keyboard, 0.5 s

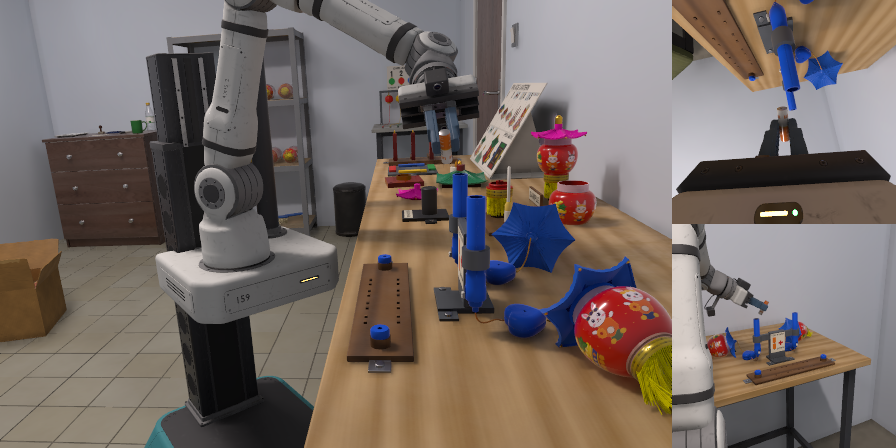R 141 78 701, -7 51 -86, 98 -10 -15, 13. Base. Camera 287, -2 25 97, 100 6 0

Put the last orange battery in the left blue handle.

> d15 f4 s2 k5 q9 j5 x13
